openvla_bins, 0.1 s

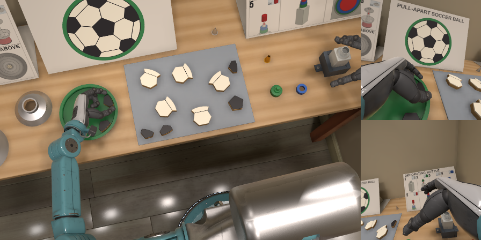R 407 -151 1154, -78 -5 62, 15 -98 12, 96, tips 15 -12 123, 21 106 124, 4 106 125. L -223 -59 1360, 69 -22 69, 48 85 -21, 27, tips 15 -18 124, 15 -75 125, 6 -44 67. Base. Camera 1352, 0 -25 -97

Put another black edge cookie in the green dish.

128 128 128 128 128 128 255 128 128 128 128 128 128 128 128 128 140 138 125 128 132 138 72 128 128 128 128 128 128 128 128 128 128 128 128
